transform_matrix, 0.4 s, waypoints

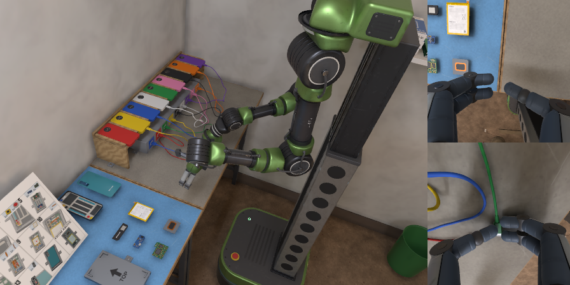R 395 56 4, 1 8 -100, -92 -38 -4, 3, tips 0 -10 128, 12 10 131, -12 10 130. L 380 325 127, 22 10 -97, -1 -99 -10, 14, tips 0 16 129, 12 -15 131, -12 -15 131. Base. Camera 76 1048 1063, 22 -70 -68, -92 -37 9
right matrix: 0.381 -0.924 0.011 0.395 -0.922 -0.379 0.080 0.056 -0.070 -0.041 -0.997 0.004; gripper: 0.003; thumb: 0.000 -0.010 0.128; index: 0.012 0.010 0.131; middle: -0.012 0.010 0.130
left matrix: 0.975 -0.007 0.223 0.380 -0.030 -0.995 0.099 0.325 0.222 -0.103 -0.970 0.127; gripper: 0.014; thumb: 0.000 0.016 0.129; index: 0.012 -0.015 0.131; middle: -0.012 -0.015 0.131
base: 0.000 0.000 0.000

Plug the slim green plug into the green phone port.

right matrix: 0.357 -0.934 0.013 0.394 -0.931 -0.355 0.080 0.051 -0.070 -0.040 -0.997 0.017; gripper: 0.000; thumb: 0.000 -0.004 0.125; index: 0.012 0.004 0.128; middle: -0.012 0.004 0.128
left matrix: 0.975 -0.007 0.223 0.380 -0.030 -0.995 0.098 0.325 0.221 -0.103 -0.970 0.127; index: 0.012 -0.016 0.131
